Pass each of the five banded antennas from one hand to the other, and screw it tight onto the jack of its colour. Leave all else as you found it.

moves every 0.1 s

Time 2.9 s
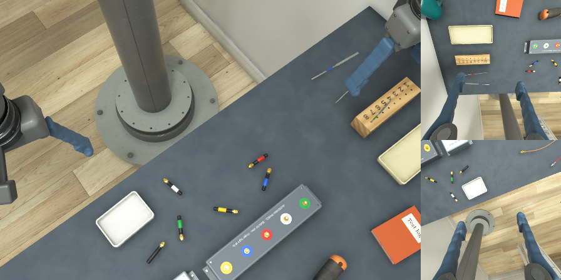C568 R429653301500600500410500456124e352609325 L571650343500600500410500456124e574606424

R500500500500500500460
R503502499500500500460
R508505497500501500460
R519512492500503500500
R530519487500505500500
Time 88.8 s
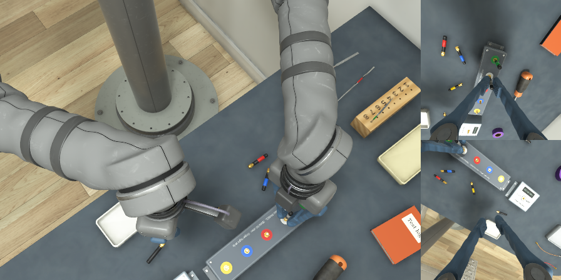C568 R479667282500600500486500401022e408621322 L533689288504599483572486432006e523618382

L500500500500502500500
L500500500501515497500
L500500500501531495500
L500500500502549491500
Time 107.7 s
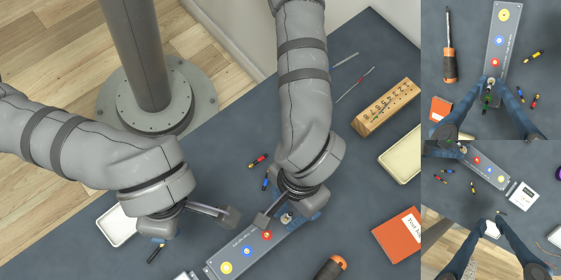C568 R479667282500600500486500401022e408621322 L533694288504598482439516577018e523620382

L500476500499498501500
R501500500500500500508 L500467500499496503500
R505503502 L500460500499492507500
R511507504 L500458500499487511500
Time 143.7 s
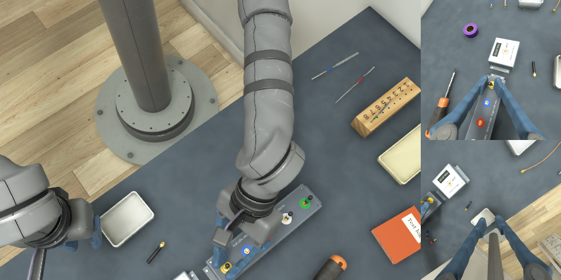C568 R444667274500600500401500485022e379626321 L502688264479583448425521563014e513625381

L501500499510454512500
L502500499509444514500
L502500499506438514500e484495495
L502500500503435514500
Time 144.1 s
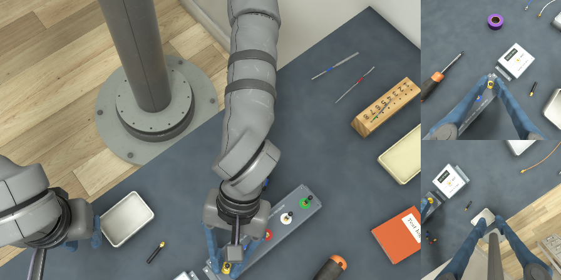C568 R444667274500600500401500485022e379626321 L503688264494586449402504518014e509624380

L503500500498433514500
L502500501493433514500
L502499501489438514500
L502499501487446513486
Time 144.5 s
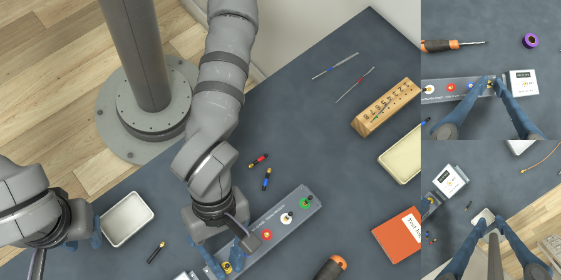C568 R444667274500600500401500485022e379626321 L504688264518585450414489451014e502623379

L501499500490463509500
L501500500494479505500
L500500500497491502500
hold
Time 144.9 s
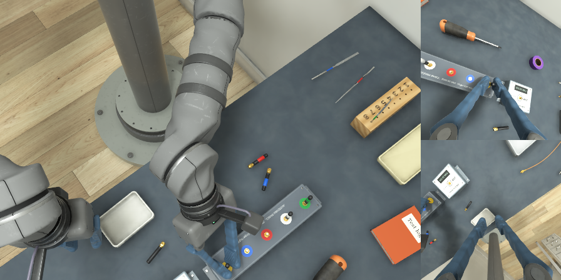C568 R444667274500600500401500485022e379626321 L504688264527582450435478428007e498624378

hold
L499500500501502500500
L499500500504514497500
L499500499508529493500
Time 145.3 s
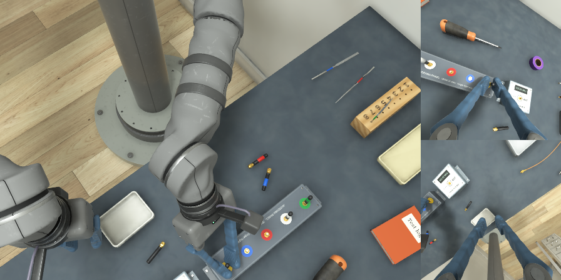C568 R444667274500600500401500485022e379626321 L504688264527583450433479429007e498624378

L498500499511545489500
L498500499511557487500
L497500499508563486500
L497500500504565487500
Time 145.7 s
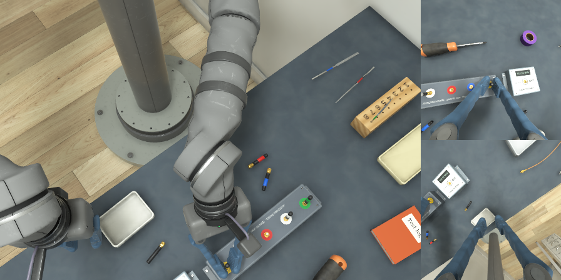C568 R444667274500600500401500485022e379626321 L503688264511586450404495471006e505624379

L497500500499565486500
L498500500495565486500
L498499500491561485500
L499499501489555485510
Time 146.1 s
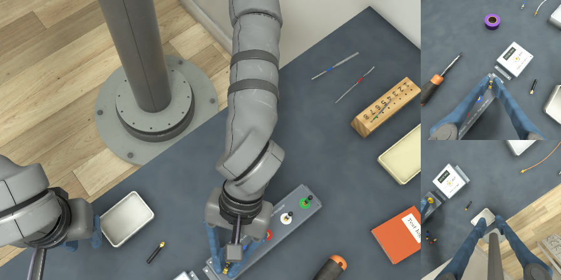C568 R444667274500600500401500485022e379626321 L502688264487585449408509539006e511625380

L499499500490540488507
L500499500493524492500
hold
L501500500
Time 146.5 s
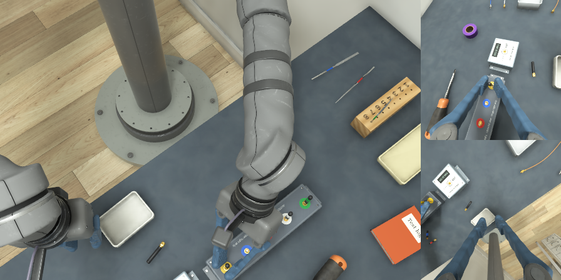C568 R444667274500600500401500485022e379626321 L502688264477582448428522566014e513625381

hold
hold
hold
hold
L500500500504486504500
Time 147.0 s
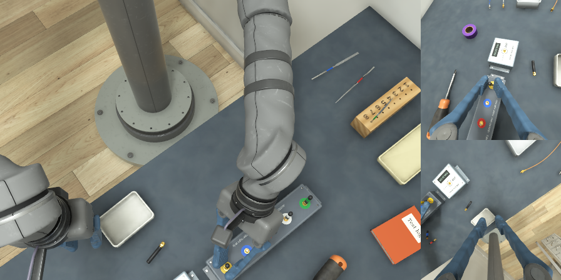C568 R444667274500600500401500485022e379626321 L502688264477582448429523567014e513625381

L501500499508471508500e496495498
L501500499510455512500
L501500499510445514500
L502500500507439514500
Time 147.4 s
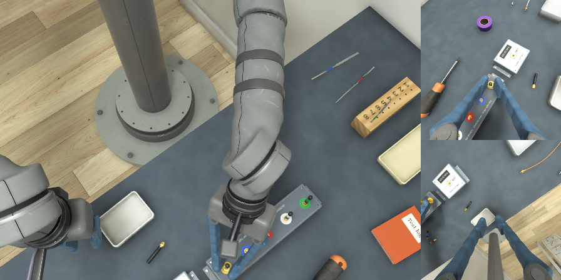C568 R444667274500600500401500485022e379626321 L503688264488585449408510537014e512624380

L502500500504435514500
L502500500499433514500
L502499500494433514500
L502499500490437514500
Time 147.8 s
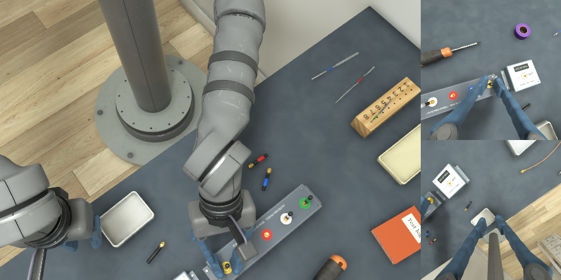C568 R444667274500600500401500485022e379626321 L503688264511586450405494469014e504623379

L502499501487444513486
L501499501489459510500
hold
L500500500496489503500
